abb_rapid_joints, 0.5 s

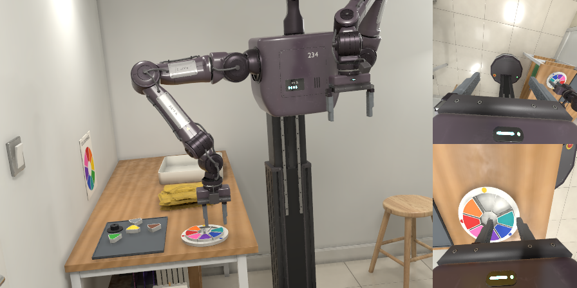R joints 3 92 -65 126 -32 -29 113, 183 -350 52, 0 0 -100, 9 100 0, 51. L joints 159 11 -136 123 -31 44 -163, 372 55 402, 0 0 -100, 0 -100 0, 110. Torso joints 833. Base. Camera 1740 -552 678, -96 14 -22, 16 98 -8
T_ROB_R: MoveAbsJ [2.7,92.3,-64.9,125.9,-32.1,-29.3,113.2], vmax, fine, tool0;
T_ROB_R: g_MoveTo 51.1;
T_ROB_L: MoveAbsJ [159.4,11.1,-136.0,123.3,-31.4,44.3,-162.6], vmax, fine, tool0;
T_ROB_L: g_MoveTo 110.0;
Set_torso [832.5];
Set_base [0.0,0.0,0.0];

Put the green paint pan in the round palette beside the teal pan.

T_ROB_R: MoveAbsJ [-0.4,105.3,-68.4,122.1,-21.1,-14.8,86.8], vmax, fine, tool0;
